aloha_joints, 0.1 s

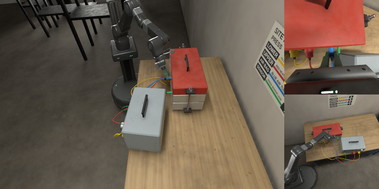R joints -22 54 46 3 49 -60, 808 239 1048, 47 23 -85, 88 -22 42, 15. Torso joints 482. Base. Camera 1609 -8 1800, -68 5 -73, 19 98 -10
[-0.380, 0.945, 0.797, 0.052, 0.850, -1.045, 0.13, 0.482, 0.000, 0.000, 0.000]

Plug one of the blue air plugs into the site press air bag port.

[-0.380, 0.945, 0.799, 0.037, 0.852, -1.031, 0.29, 0.482, 0.000, 0.000, 0.001]
